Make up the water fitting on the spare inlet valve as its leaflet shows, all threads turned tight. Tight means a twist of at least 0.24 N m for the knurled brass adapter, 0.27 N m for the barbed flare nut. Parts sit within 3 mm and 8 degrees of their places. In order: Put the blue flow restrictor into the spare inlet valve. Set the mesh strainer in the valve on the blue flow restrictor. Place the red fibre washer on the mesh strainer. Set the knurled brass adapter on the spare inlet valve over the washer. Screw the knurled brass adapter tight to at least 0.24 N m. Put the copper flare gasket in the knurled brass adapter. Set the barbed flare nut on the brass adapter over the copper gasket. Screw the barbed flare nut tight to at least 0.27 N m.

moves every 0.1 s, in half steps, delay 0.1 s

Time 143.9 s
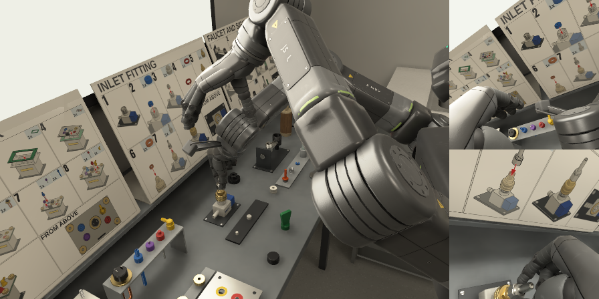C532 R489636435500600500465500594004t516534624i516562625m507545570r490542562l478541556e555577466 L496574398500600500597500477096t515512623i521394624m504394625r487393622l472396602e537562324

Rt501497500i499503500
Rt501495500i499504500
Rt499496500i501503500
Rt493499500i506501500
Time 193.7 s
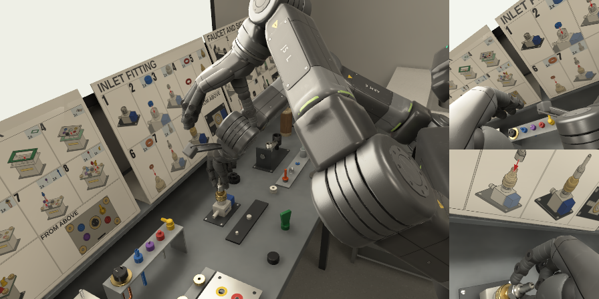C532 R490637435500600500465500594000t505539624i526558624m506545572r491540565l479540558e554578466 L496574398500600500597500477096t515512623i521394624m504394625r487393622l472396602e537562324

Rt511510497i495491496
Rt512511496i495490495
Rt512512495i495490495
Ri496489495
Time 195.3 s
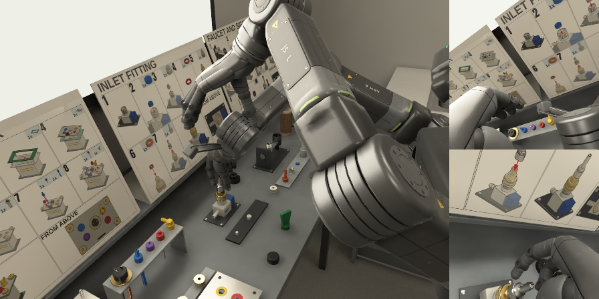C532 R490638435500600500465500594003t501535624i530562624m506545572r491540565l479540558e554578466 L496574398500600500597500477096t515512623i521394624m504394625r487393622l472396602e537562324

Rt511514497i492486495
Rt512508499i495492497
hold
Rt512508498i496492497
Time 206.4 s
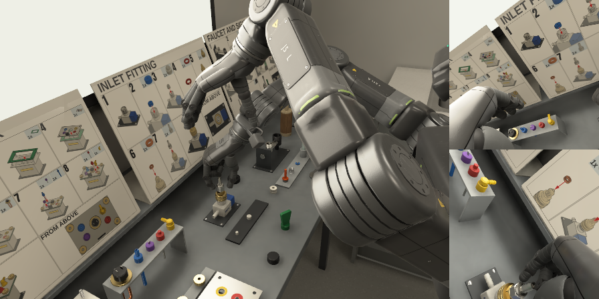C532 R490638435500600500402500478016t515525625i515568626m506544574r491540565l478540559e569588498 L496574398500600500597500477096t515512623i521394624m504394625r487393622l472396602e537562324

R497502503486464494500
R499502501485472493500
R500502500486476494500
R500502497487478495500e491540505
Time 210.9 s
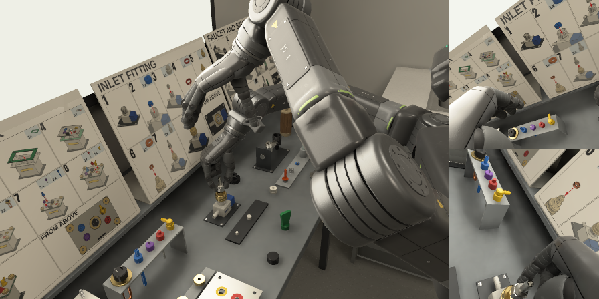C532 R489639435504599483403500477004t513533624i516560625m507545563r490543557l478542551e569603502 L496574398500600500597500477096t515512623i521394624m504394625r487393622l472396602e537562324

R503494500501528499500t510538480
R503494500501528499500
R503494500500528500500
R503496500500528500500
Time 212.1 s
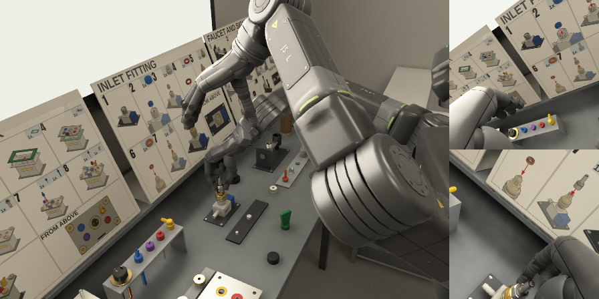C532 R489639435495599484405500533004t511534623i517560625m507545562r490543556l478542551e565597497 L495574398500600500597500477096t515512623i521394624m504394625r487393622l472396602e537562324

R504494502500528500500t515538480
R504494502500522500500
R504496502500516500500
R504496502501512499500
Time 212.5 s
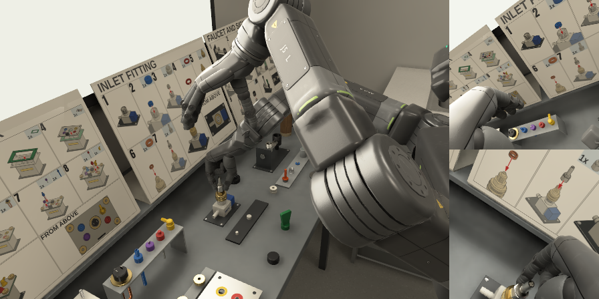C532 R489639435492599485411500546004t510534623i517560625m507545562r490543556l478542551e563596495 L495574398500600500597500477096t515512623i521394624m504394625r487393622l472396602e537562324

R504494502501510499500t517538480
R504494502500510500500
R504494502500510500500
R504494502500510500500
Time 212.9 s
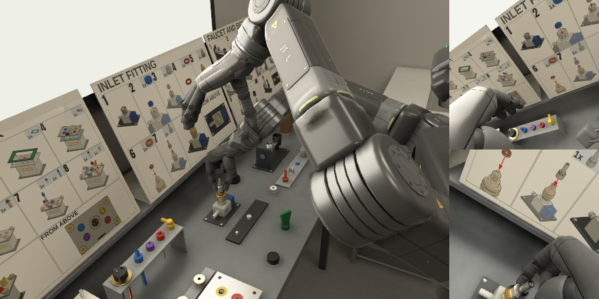C532 R489639435492599485414500552004t511534623i517560625m507545562r490543556l478542551e562595493 L495574398500600500597500477096t515512623i521394624m504394625r487393622l472396602e537562324

R504496502501510499500t518538479i507464479
R504494502501510499500
R504494502500510500500e495488489
R504494502500512500500t519538479i507464480
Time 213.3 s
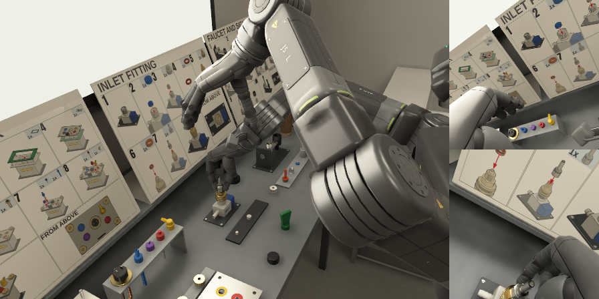C532 R489639435491599486417500556004t511534623i517560625m507545562r490543556l478542551e561594492 L495574398500600500597500477096t515512623i521394624m504394625r487393622l472396602e537562324

R504494502500512500500
R504494502500510500500
R504496502500510500500
R506494500500512500500
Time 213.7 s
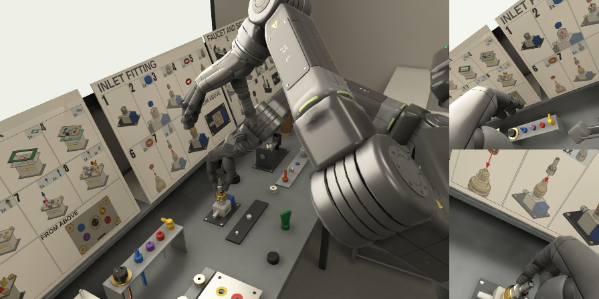C532 R489639435490599486421500561004t511534623i517560625m507545562r490543556l478542551e561594491 L495574398500600500597500477096t515512623i521394624m504394625r487393622l472396602e537562324

R506494500501512499500
R503498500500500500500
hold
hold
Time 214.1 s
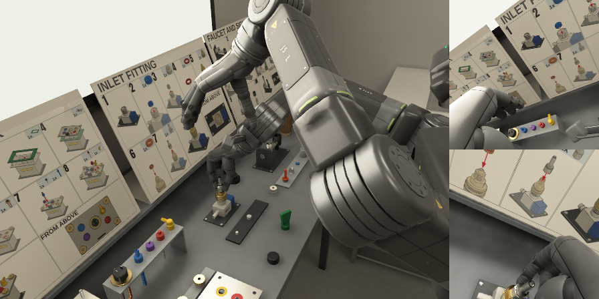C532 R489639435489598486422500562004t511534623i517560625m507545562r490543556l478542551e561594491 L496574398500600500597500477096t515512623i521394624m504394625r487393622l472396602e537562324

hold
hold
R503496500500512500500
R503496500500520500500
R503496500500526500500
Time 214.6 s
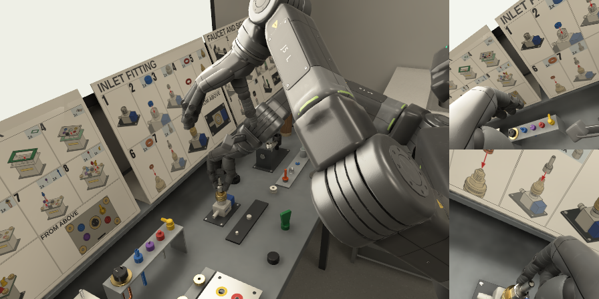C532 R489639435489598487425500567004t511534623i517560625m507545562r490543556l478542551e560593489 L496574398500600500597500477096t515512623i521394624m504394625r487393622l472396602e537562324

R503496500500528500500
R503496500500528500500
R504496502500526500500
R504496502501518499500
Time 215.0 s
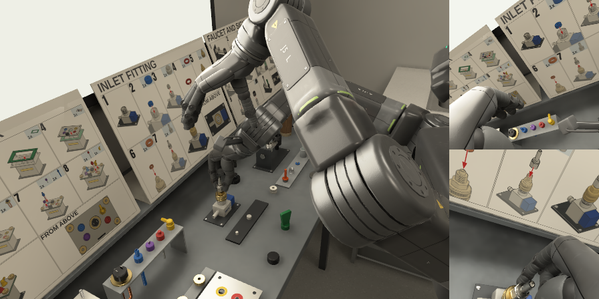C532 R489639435486598489437500578004t509534623i517560625m507545562r490543556l478542551e557592485 L495574398500600500597500477096t515512623i521394624m504394625r487393622l472396602e537562324

R504496502501510499500
hold
hold
Rt515530487i504471486
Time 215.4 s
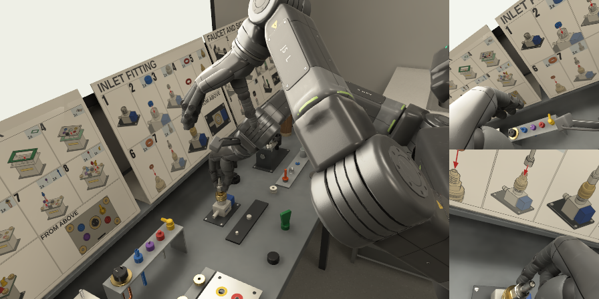C532 R489639435487599490440500580004t509534623i517560625m507545562r490543556l478542551e557592484 L495574398500600500597500477096t515512623i521394624m504394625r487393622l472396602e537562324

Rt507511498i501490497
Rt500499500i500501500
Rt500499500i499501500
Rt501499500i499502500
Rt501498500i499501500
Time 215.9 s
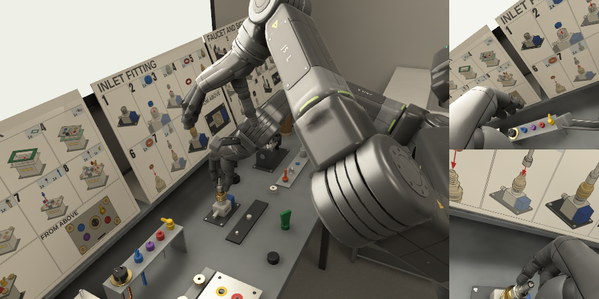C532 R489639435487599490441500581008t508531624i517563626m507545562r490543556l478542551e557592484 L496574398500600500597500477096t515512623i521394624m504394625r487393622l472396602e537562324

Rt502494500i500504500m500499502r500499501l500499501
Rt504492500i499508499m500499506r500500503
Rt505495500i499506499r500499504l501498505
Rt504498501i499502500m500500506r500497504l501499503
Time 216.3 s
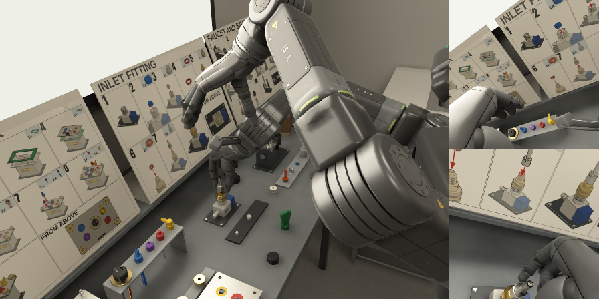C532 R489639435487599490441500581018t512524624i516570625m507544567r490542559l478540553e557592484 L496574398500600500597500477096t515512623i521394624m504394625r487393622l472396602e537562324

Rm500500506r500498505l501499506
Rr500500504
Rt501500500r500501503
Rm500500501r500500502l500500502
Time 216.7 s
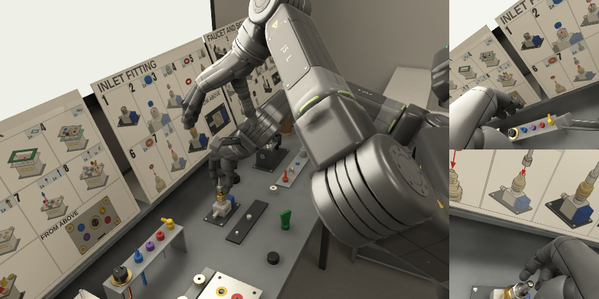C532 R489639435487599490441500581017t515524624i516570626m507544573r490541565l478539559e557592484 L496574398500600500597500477096t515512623i521394624m504394625r487393622l472396602e537562324

hold
Rr500499501
R501492499t500496500i499504500
R501482499
R503466500
R503452500
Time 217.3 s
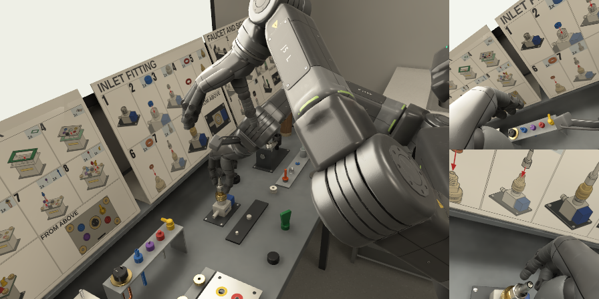C532 R489637435487599490441500581023t515521624i515573626m507544574r490540566l478539560e557591484 L496574398500600500597500477096t515512623i521394624m504394625r487393622l472396602e537562324

R509440495501500499500
R522428485504498496500
R543428473507496490500e518430472
R566438459510494488500e529408464
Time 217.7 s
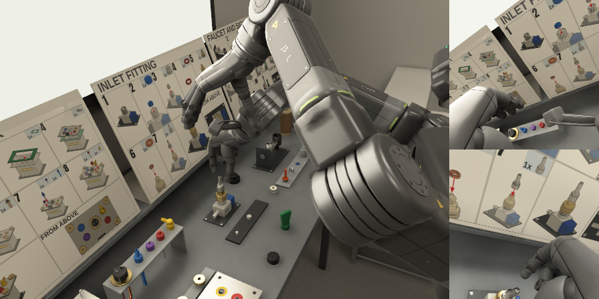C532 R492625433489599491440500580023t515520624i515574626m507544574r490540566l478539560e559582481 L496574398500600500597500477096t515512623i521394624m504394625r487393622l472396602e537562324

R578452451512494486500e537404457
R573464455510494488500e537418457
R559472463507496490500e528440463
R543480476506498492500e522458474
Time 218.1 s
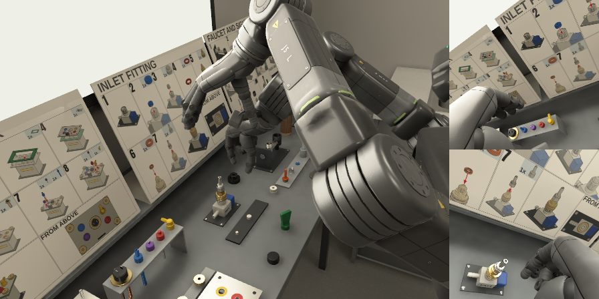C532 R506616425497600498437499578023t515520624i515574626m507544574r490540566l478539560e566566473 L496574398500600500597500477096t515512623i521394624m504394625r487393622l472396602e537562324

R527488485503498494500e515474483
Re507486490
R506496497
hold
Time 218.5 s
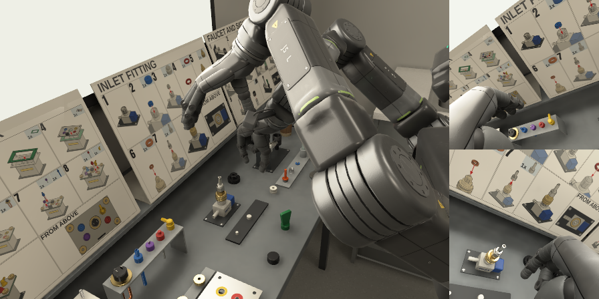C532 R511614422500600500436500577023t515520624i515574626m507544574r490540566l478539560e568562470 L496574398500600500597500477096t515512623i521394624m504394625r487393622l472396602e537562324

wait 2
R501498501
hold
R501500504
hold
R501498501
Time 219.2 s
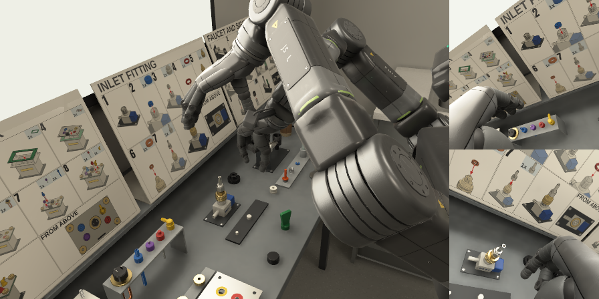C532 R511614422500600500436500577023t515520624i515574626m507544574r490540566l478539560e568562471 L496574398500600500597500477096t515512623i521394624m504394625r487393622l472396602e537562324

hold
hold
hold
hold
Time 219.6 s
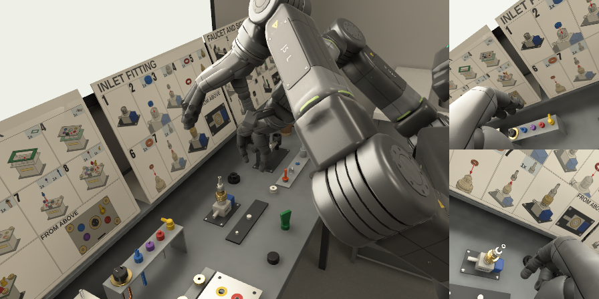C532 R510614422500600500436500577023t515520624i515574626m507544574r490540566l478539560e568562471 L496574398500600500597500477096t515512623i521394624m504394625r487393622l472396602e537562324

R503498500
hold
hold
hold
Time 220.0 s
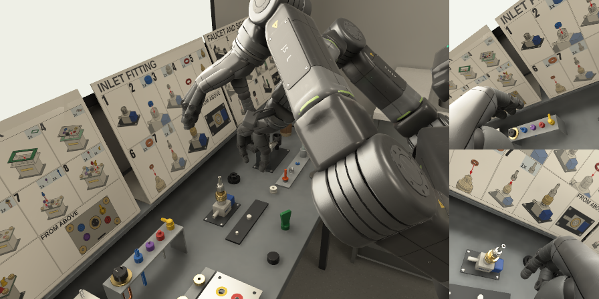C532 R511614422500600500436500577023t515520624i515574626m507544574r490540566l478539560e568562471 L496574398500600500597500477096t515512623i521394624m504394625r487393622l472396602e537562324

done
